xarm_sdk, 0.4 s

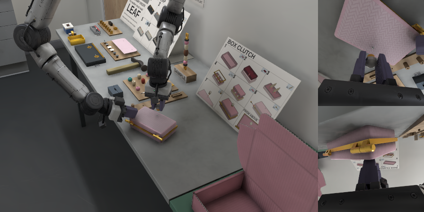R 169 -130 72, 19 89 -42, -98 21 -1, 0. L 202 -34 98, 1 1 -100, -71 -71 -1, 22. Base. Camera 1148 -534 871, -72 38 -59, 47 89 1
right.set_servo_cartesian([168.9, -129.6, 71.8, -179.0, 65.0, -101.1])
right.set_gripper_position(0)
left.set_servo_cartesian([202.2, -34.0, 98.5, -179.5, 0.0, -44.9])
left.set_gripper_position(203)
base.move(0.0, 0.0, 0.0)

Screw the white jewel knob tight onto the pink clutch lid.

right.set_servo_cartesian([166.9, -129.6, 66.9, -179.3, 64.2, -101.3])
left.set_servo_cartesian([203.6, -41.8, 86.0, -179.8, -0.2, -44.8])
left.set_gripper_position(113)
